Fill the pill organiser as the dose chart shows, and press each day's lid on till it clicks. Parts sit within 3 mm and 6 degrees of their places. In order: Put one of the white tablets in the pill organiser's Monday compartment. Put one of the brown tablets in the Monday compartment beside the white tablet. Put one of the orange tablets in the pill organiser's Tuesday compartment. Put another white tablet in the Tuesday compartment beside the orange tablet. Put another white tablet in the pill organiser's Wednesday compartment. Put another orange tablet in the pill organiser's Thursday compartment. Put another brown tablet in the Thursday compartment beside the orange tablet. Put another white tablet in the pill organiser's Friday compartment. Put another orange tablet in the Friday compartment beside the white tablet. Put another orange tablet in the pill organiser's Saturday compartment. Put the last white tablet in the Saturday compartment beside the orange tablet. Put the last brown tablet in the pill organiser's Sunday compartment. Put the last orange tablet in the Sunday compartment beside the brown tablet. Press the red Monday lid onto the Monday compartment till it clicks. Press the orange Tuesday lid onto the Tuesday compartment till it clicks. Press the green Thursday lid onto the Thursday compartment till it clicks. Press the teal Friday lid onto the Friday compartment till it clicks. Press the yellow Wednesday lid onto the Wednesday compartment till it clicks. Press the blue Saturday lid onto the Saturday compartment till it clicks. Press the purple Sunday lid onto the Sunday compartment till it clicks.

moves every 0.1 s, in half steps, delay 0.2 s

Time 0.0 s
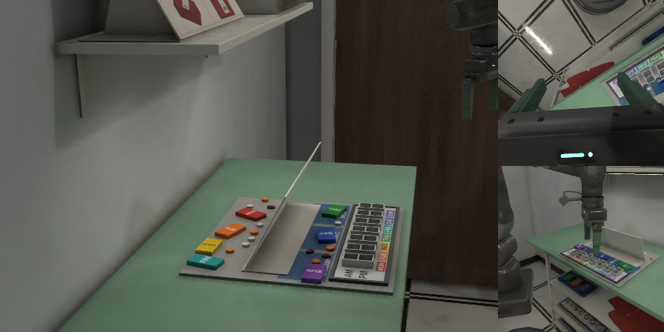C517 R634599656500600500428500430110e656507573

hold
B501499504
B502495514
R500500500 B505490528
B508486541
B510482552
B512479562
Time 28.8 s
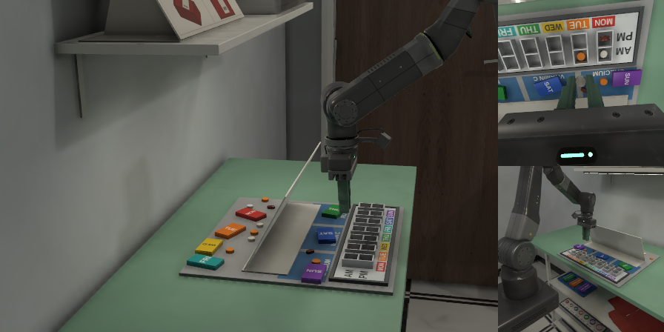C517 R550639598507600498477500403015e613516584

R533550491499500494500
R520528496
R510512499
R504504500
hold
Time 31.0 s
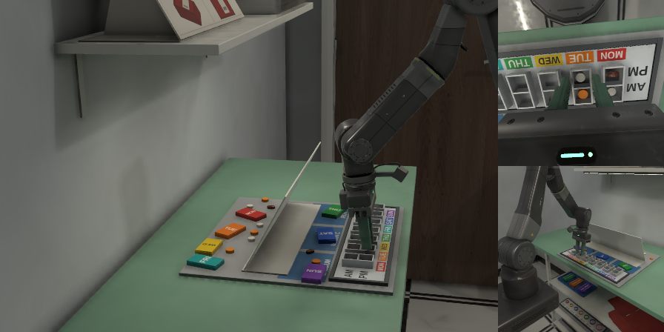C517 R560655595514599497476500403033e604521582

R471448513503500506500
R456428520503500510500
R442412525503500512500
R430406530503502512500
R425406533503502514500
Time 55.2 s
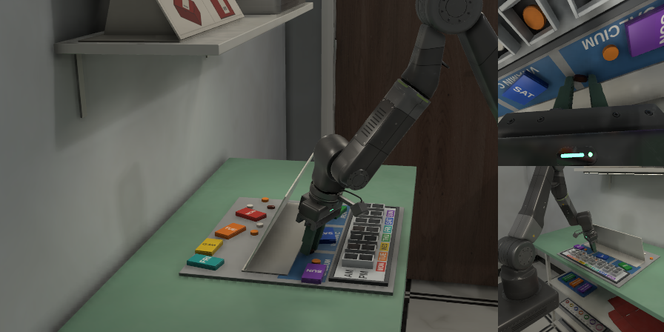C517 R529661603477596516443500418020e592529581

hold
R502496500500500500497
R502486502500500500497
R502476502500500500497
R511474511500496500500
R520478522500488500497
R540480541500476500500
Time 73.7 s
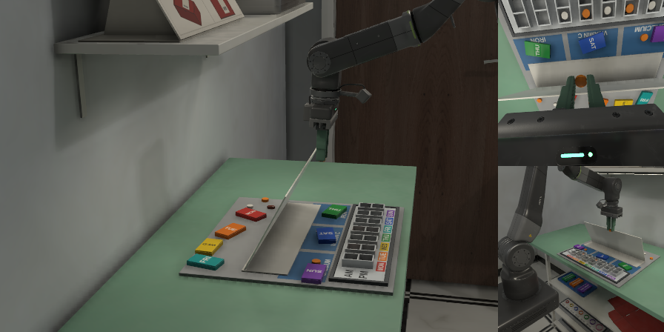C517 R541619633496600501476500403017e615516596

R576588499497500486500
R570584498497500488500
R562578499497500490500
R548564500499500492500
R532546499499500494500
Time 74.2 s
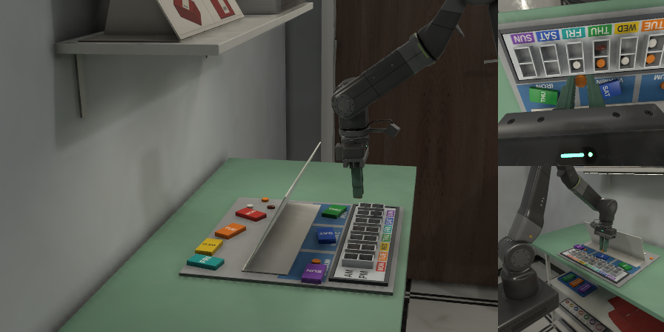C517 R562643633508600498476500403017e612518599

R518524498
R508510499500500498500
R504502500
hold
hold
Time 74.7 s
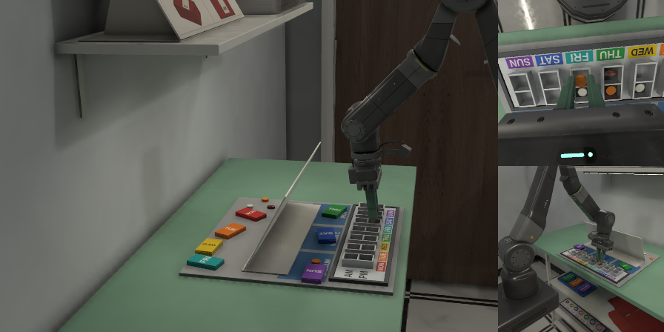C517 R569654633513599497476500403017e606521602

R502504498
R502508498
R502508500
R502504500500500500516
hold
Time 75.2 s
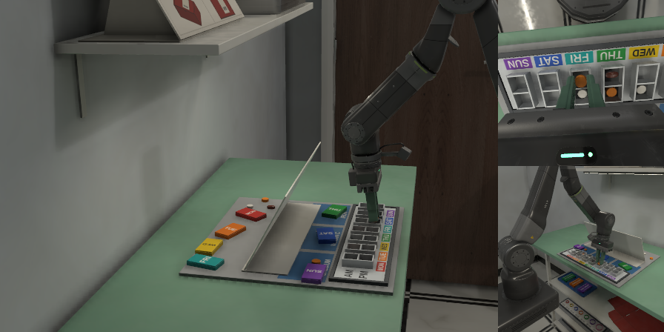C517 R570655633513599497476500403017e605522602

hold
hold
hold
hold
hold
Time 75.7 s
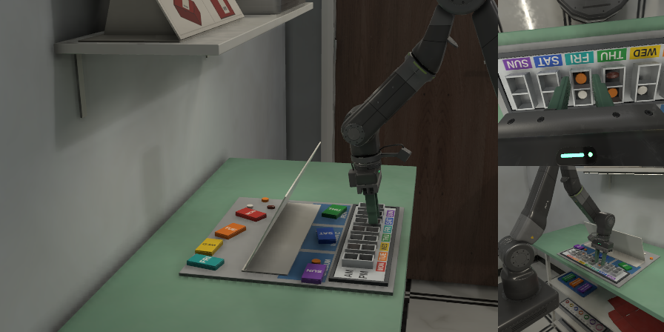C517 R570656633514599497476500403033e605522603

hold
R502490500
R500482500500500500494
R499482508500500502500
R496486522500500504500
R490486549503502510500
R484484576503504514500
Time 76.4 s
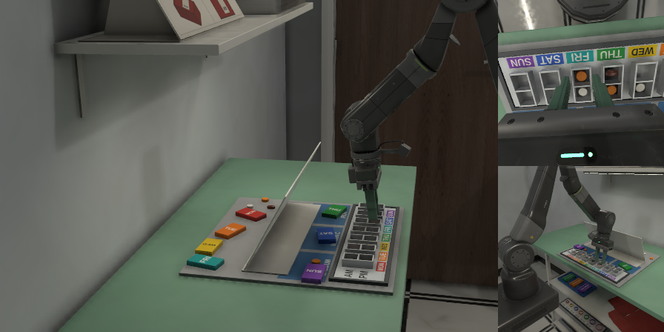C517 R569653633514599497476500403033e607521602

R480486596503506516500
R475492609506506518500
R474496613506504520500
R474498613506504520500
R472500613506506518500
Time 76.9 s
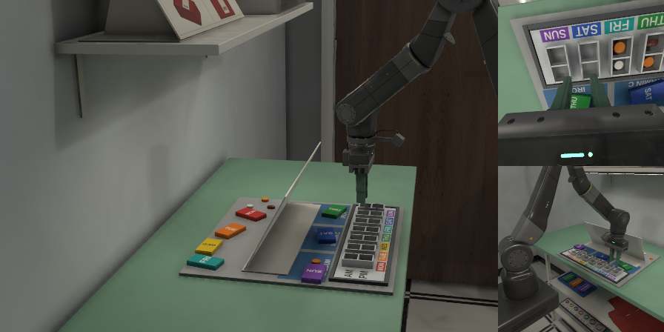C517 R564650655501600499473499404027e608523612

R467502609505506516500
R461502604505502512500
R452500594503500508500
R434500574500498498500
R420500551499494488500
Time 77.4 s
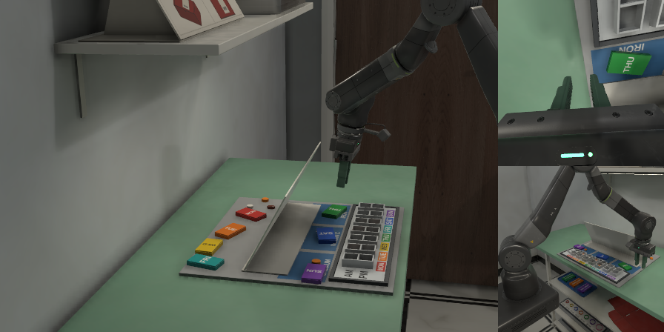C517 R555650686486599503469498405027e605531628

R410500526498490482500
R404498508498488480500
R399502489496488482500
R397506475497490484500
R404514462499496492500
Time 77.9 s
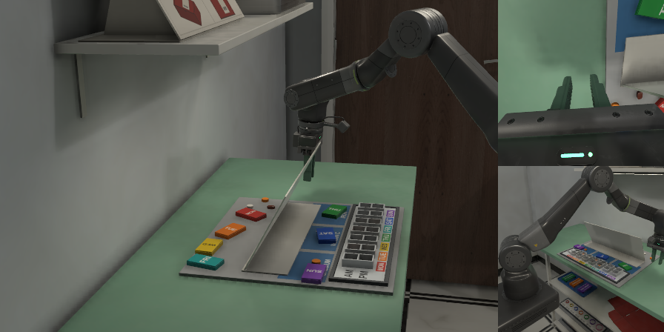C517 R532651698497600500476500403027e589550636

R414518455502502502500
R438516461503504508500
R464516473501504508500
R485510485501504506500
R493506493
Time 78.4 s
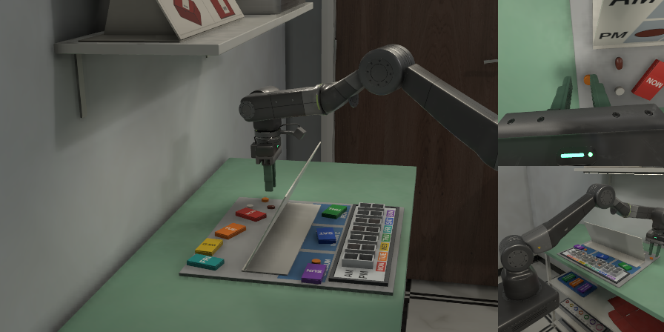C517 R508655689502600500478500402027e574567632

hold
hold
hold
R502506498
R502516498
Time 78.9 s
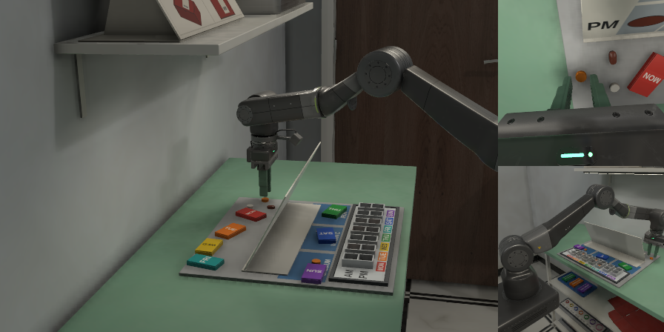C517 R506657687500600500477500403027e574567631

R500518498
R500514498500500500496
R502508498
hold
R502500500500500500497
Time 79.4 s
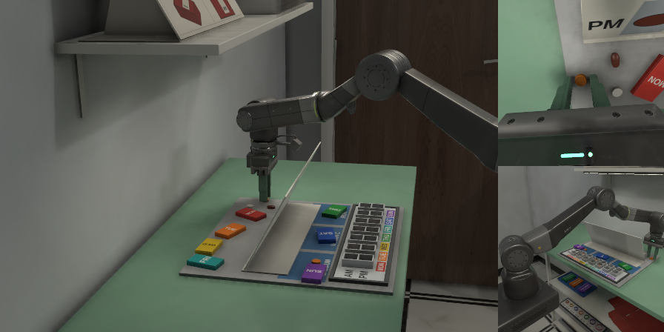C517 R506661687500600500477500403027e573569632

hold
R502498498502500500497
hold
R502496498500500502497
hold
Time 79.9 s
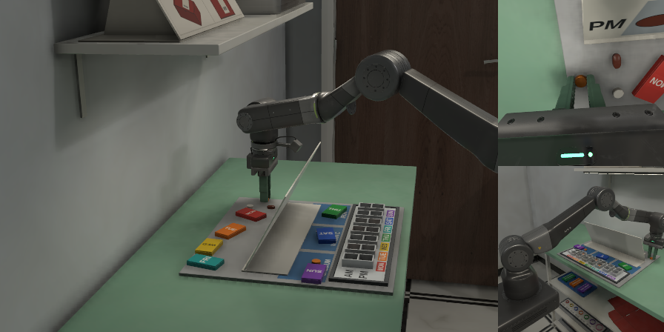C517 R506661687500600500477500403018e573570632

R502498498500500500500
R500496498
R500486498
R504476500
R508474503500498498500
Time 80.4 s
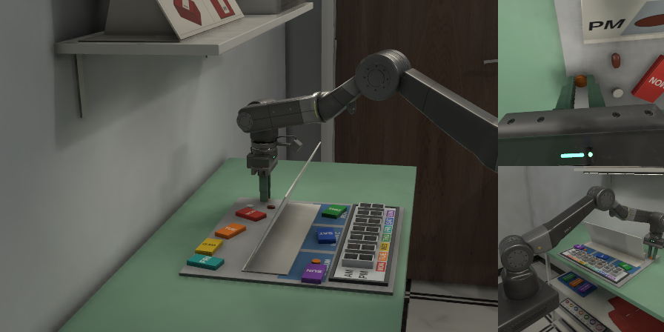C517 R506661687500600500477500403017e573569632

R517480509500496496500
R538478523497492494500
R563472535497490494500
R586474541500490500500
R599480536503492510500
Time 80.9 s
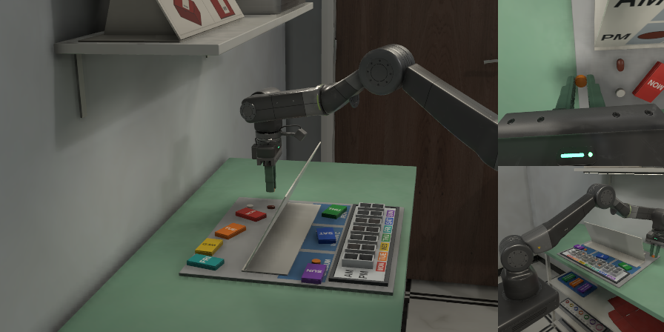C517 R512655691503600499481500402017e575567633

R602486523504496518500
R599490510506498522500
R594494492506500520500
R588496474506500518500
R576496449503502512500
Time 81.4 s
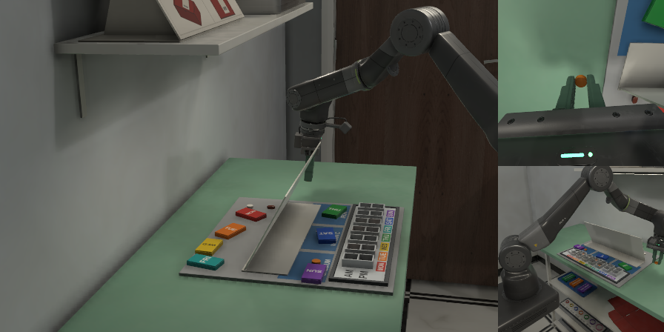C517 R538651698490599502486500401017e592547636

R564494424500504504500
R550494401497504494500
R541494392497506488500
R537496388497506486500
R534500387495506486500
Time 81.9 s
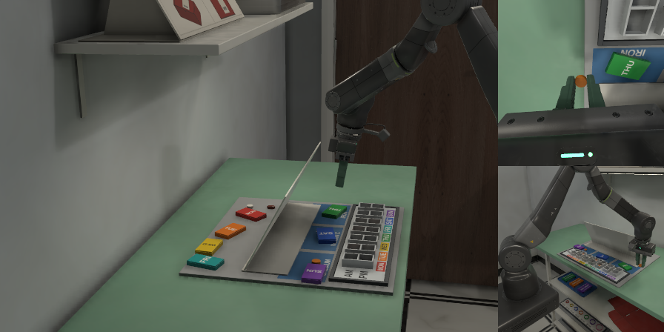C517 R554650683484599503484501401017e606530626

R533506391495506486500
R528512403497506486500
R520514428497504490500
R512514455497502494500
R508510475
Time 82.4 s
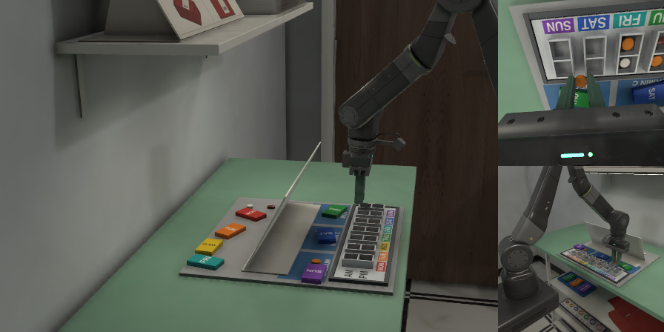C517 R564652652498600501477501403017e608522611

R505504488
R502500496
hold
hold
hold
R502504500
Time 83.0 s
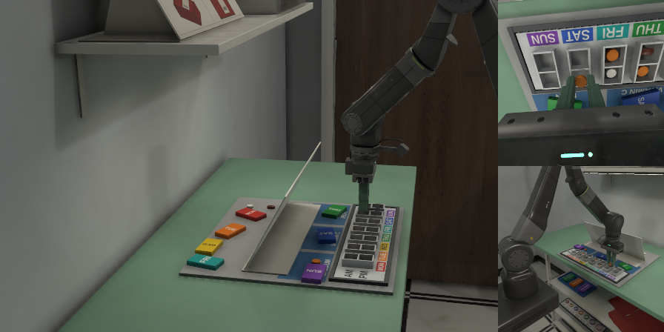C517 R565654647500600500477500403017e607522609

R502510500
R502510498
R502504498500500500516
R502500498
hold
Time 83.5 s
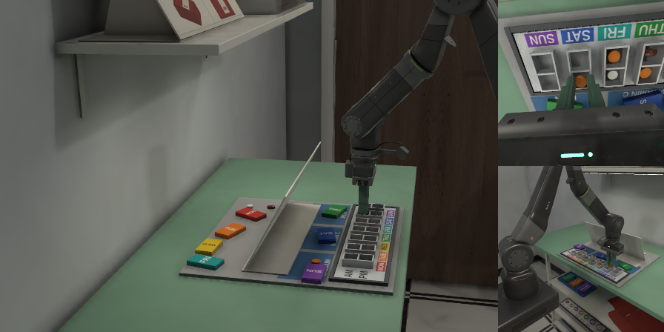C517 R565656648500600500477500403017e606523609

hold
hold
hold
hold
hold
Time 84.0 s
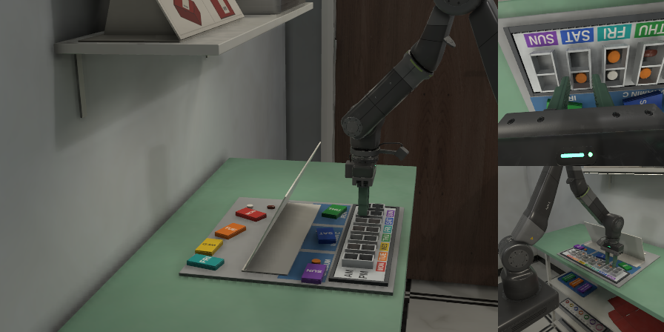C517 R565656647500600500477500403033e606523610

R502490500
R502482500500500500492
R499480508500496502500
R494484521500492504500
R484484548503482510500
R476482576505472516500
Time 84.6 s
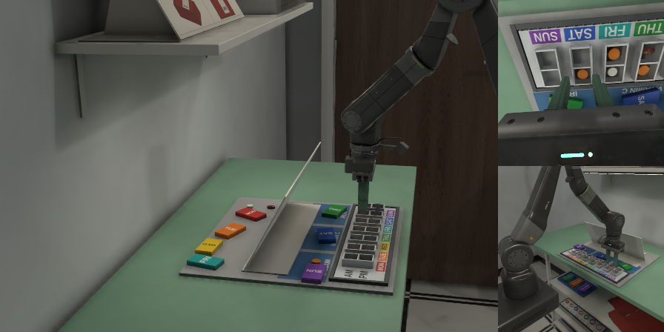C517 R565653649499600500479500402033e608522609

R468484597506464520500
R461490610504460522500
R456494614504458522500
R449496611504458518500
R436496600503460508500
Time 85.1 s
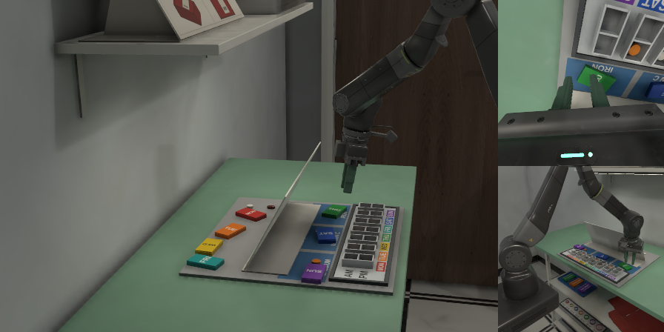C517 R556650673482598500509502400025e608525620

R425496587502466498500
R415496559499474492500
R408496532501480486500
R401500496503488486500
R399504467505496486500
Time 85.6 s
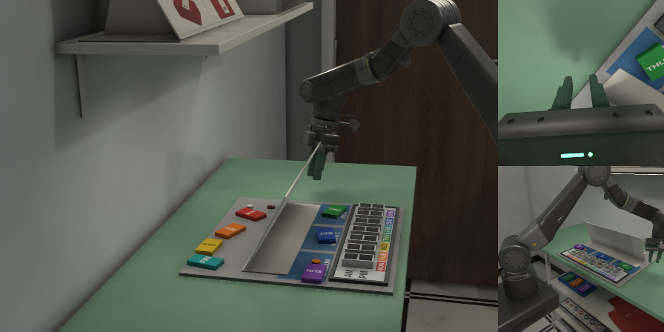C517 R536649696483598494540501408025e598542636

R399508444505500488500
R400512434505502490500
R408518434505504492500
R418520437505504492500
R440520453503502494500
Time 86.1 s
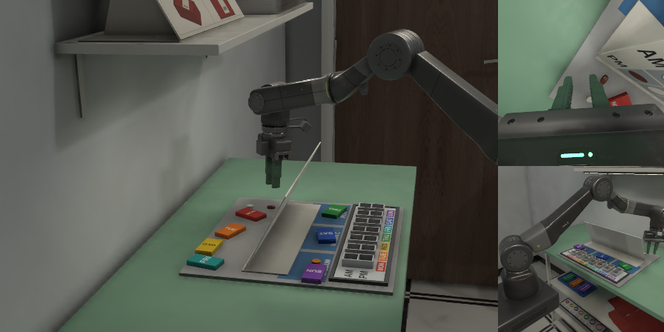C517 R508652684496600497542499409025e579558631

R463518469504500498500
R483510485502500500500
R493504493
hold
hold
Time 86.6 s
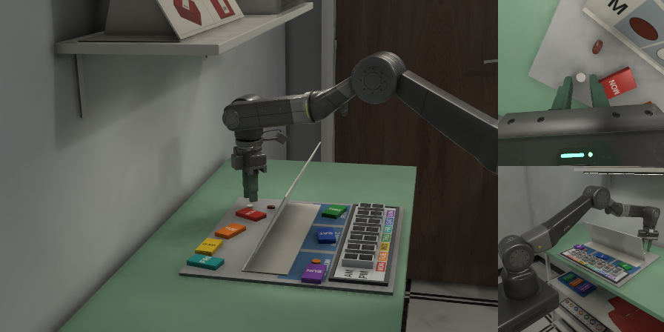C517 R496657675500600500541500409025e569569624

hold
R500508498
R500516498
R502518498
R502514498500500500496
R502508500
